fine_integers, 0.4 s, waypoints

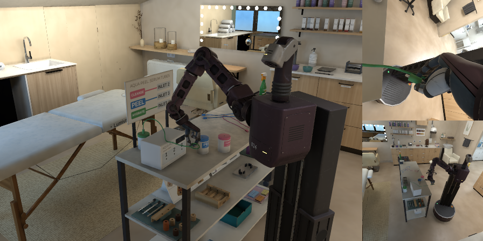R 180 -415 1060, 13 25 -96, -97 25 -6, 4, tips 13 30 104, 20 51 105, 1 42 105, -8 36 47, -18 35 42. Base. Camera 819 844 1713, -39 -85 -35, -91 42 0
18000,-41473,105961,-17703,22690,1739,448,1279,2954,10391,2041,5088,10502,124,4236,10495,-808,3587,4676,-1837,3502,4235,0,0,0

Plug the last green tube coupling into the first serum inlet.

24330,-41937,106660,-19442,19952,-828,15,1532,4830,9687,1852,4090,10136,395,3308,9969,-814,3600,4657,-1786,3433,4295,4,-8,-1
